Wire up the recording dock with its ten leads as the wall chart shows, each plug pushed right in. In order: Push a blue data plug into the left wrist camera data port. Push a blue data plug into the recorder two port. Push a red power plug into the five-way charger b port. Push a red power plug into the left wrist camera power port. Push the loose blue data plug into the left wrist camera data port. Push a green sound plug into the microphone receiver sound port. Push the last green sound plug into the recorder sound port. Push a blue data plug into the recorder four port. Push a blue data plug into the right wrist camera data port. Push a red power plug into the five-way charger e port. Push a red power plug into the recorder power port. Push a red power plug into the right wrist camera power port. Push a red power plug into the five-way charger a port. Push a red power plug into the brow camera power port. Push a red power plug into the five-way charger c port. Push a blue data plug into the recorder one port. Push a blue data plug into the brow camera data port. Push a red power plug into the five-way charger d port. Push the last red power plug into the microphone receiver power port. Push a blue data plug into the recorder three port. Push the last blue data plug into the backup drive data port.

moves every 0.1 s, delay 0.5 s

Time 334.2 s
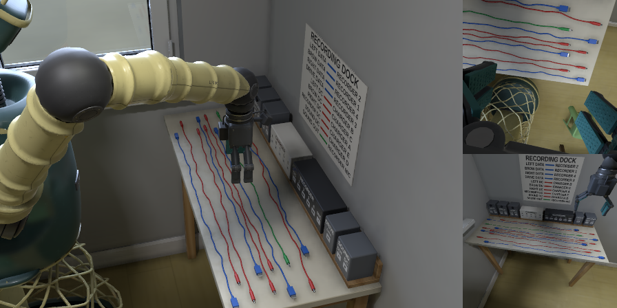C536 R503711528500600500513499401112e439604440

hold
R500500500 B496500498
B484500494
B470500488
B457501482
B448501478
B443501478
R500500500 B443501478
B449501480
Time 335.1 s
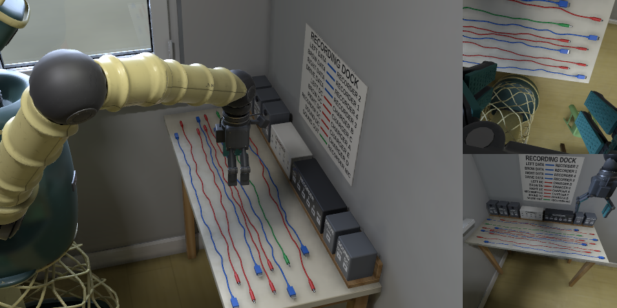C536 R500711525499600499511499401112e435604439

B458501483
R502501501 B470500489
B485500496
B496500503
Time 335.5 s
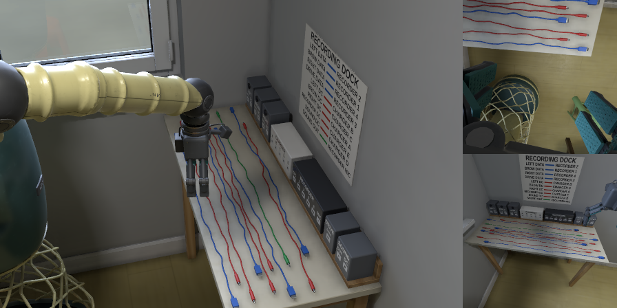C536 R475711513500600500505500400112e408604431

B500500512
B501500523
R499499502 B501500533
R500500503 B501500543
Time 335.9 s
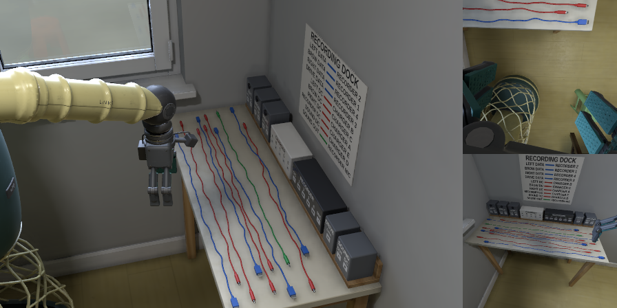C536 R458710506500600500501500400112e385604426

B500500551
R500500501 B500500558
R499499501 B501500566
B501500571
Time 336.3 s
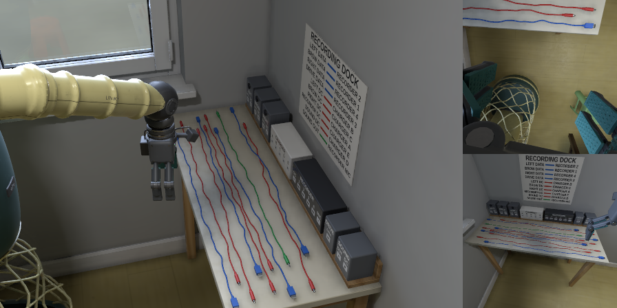C536 R459710513500600500505500400112e387604429

B500500575
R499499501 B500500578
B500500580
R500500501 B500500581
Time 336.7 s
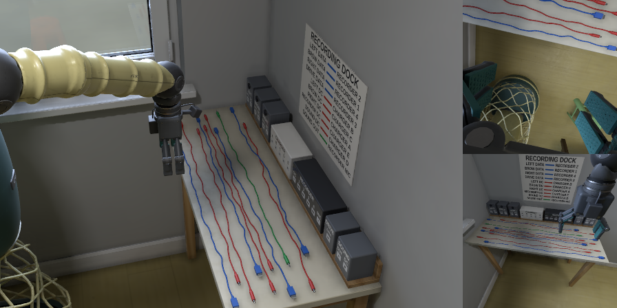C536 R460711539500600500521500402112e402604443

B500500581
B500500579
B500500574
B500500570
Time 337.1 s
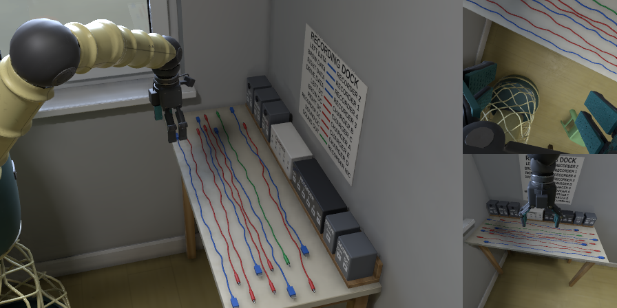C536 R455710575500600500543500410112e420604468

B500500564
B500500557
R500499499 B500500549
B500500540
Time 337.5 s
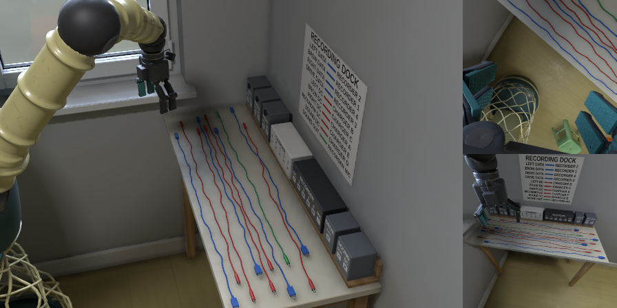C536 R441711611500600499563499422112e432604498

R500500499 B500500531
R500500499 B500500522
B500500511
R501500498 B503500499
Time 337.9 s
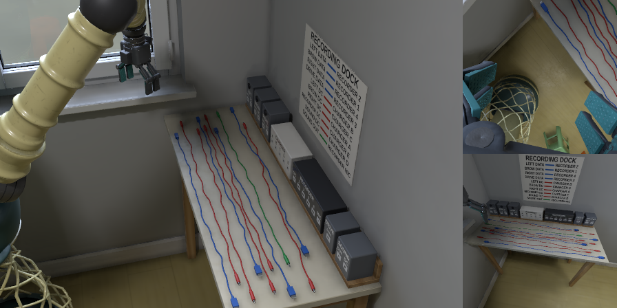C536 R425711635500600499576499435112e437604524

B510500485
R501500500 B520500470
R502501501 B529499457
B537498445
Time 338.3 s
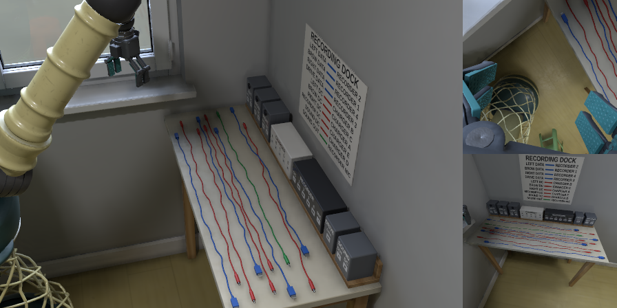C536 R416711645501600500581499442112e437604537

R501500499 B544498437
B549497431
R501500500 B552497426
B553496426
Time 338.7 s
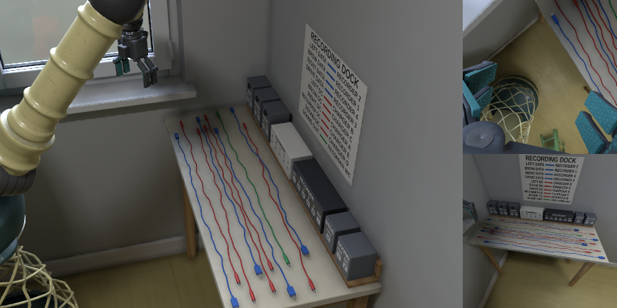C536 R426710642501600500578499437112e440604535

B550497429
B547497434
B542498442
R499500501 B533498454
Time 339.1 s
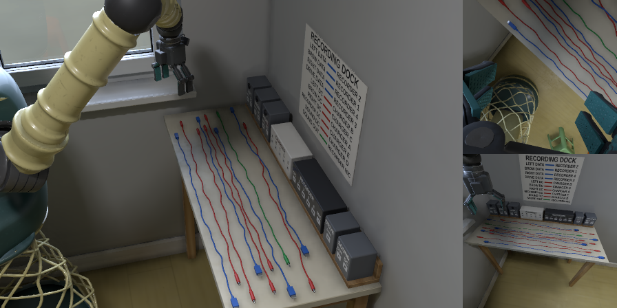C536 R458711631500600500564499423112e450604523

B524499466
B514499481
R498499502
R498499502
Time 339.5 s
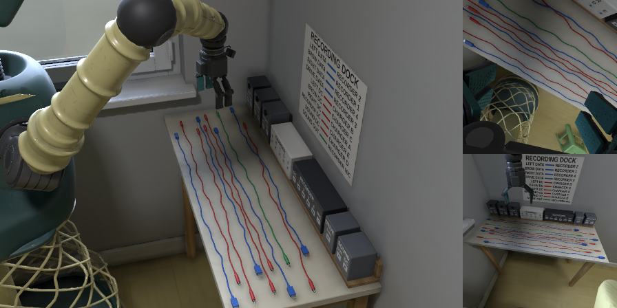C536 R489711612500600500547500412112e458604508

hold
hold
hold
hold
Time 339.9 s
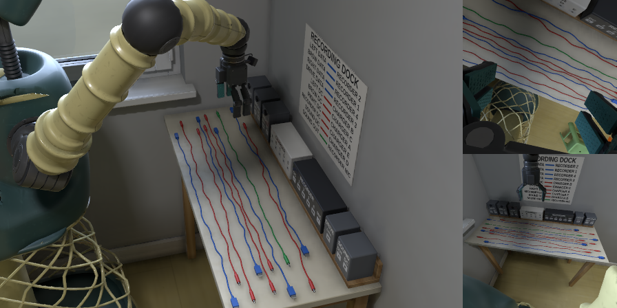C536 R500711602500600500539500408112e462604500

R499505512500496500460 B500500500
R500511525500491500460
R502517538500486500460
R500520546500483500460e524515539
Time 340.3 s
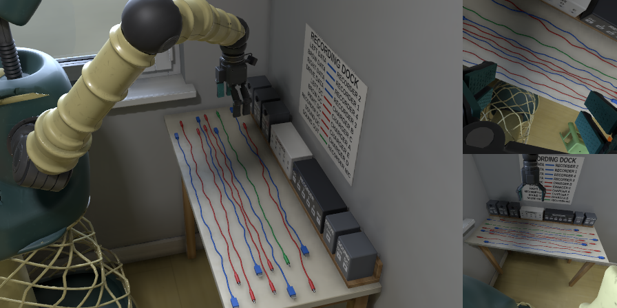C536 R500711603500600500539500408112e462604501

R500522550500482500460e525518543
R501523550501481500465e523519544
R501522550501481500500e521520543
R500521551501481500500e519523544
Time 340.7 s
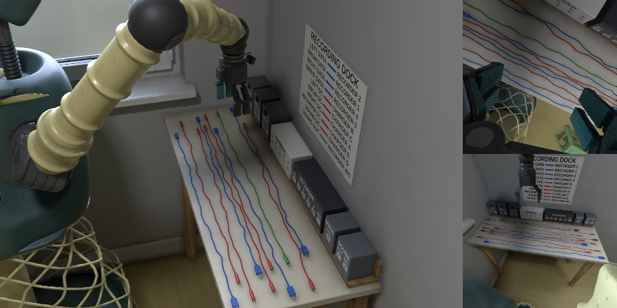C536 R500714610500600499547499412089e464605506

R500522551501482499500e517524544
R500522549501482499500e515525542
R500522550501481500500e514527543
R501522550501481500500e512528543
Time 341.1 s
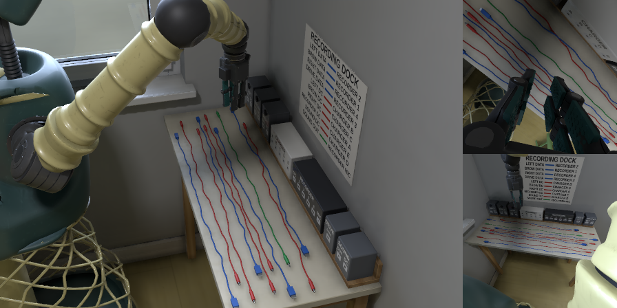C536 R501723631500600499570499428025e474612524

R501522550501482499500e510529542
R500522550501482499500
R501522549501482500500
R501522550501481500500
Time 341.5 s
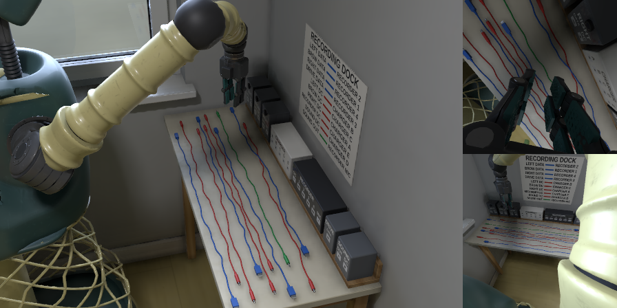C536 R501733652500600499587499450025e482623544

R501523550501481499500e502536541
R500522550502481499500
R501522549501481499500
R501522548501482499500
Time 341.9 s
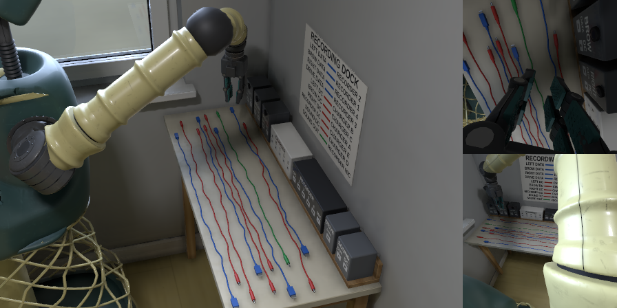C536 R501742674500600499597500475025e486635563

R500526542501485500500
R501530533501488500500e494537530
R502531520501492499500e497530520
R501530511501496499500e499523511
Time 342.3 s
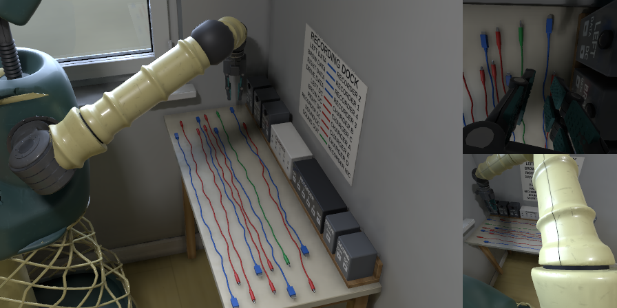C536 R501752695500600499600500504025e487651582

R500524504e501515505
R500517501
R500510500
R499506500
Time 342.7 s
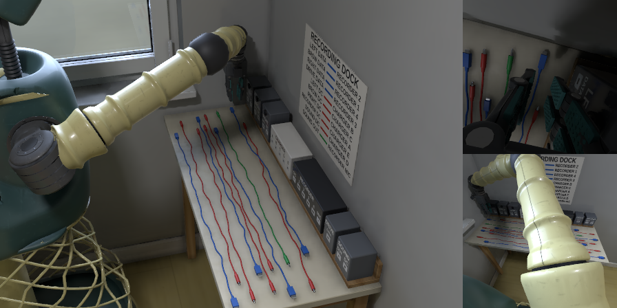C536 R502763712499600499597501524025e483667598

hold
R500501499
hold
hold
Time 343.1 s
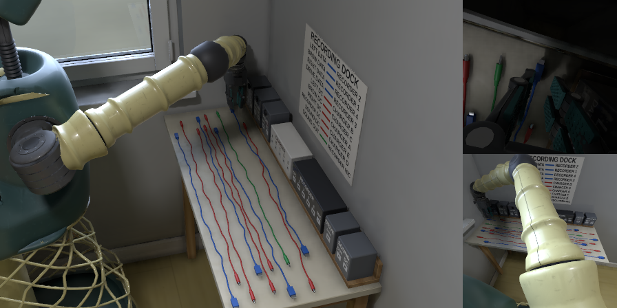C536 R502773714500600500596501526025e483675602

R497505498500499499494
R495511496
R496514497
R499512498
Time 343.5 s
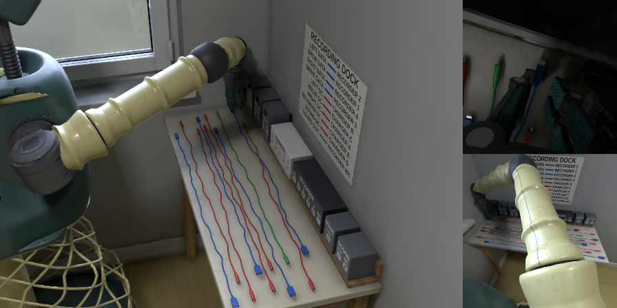C536 R502774713500600500596500526025e483676602

R500509500
R500506500
hold
R500502500500500500491
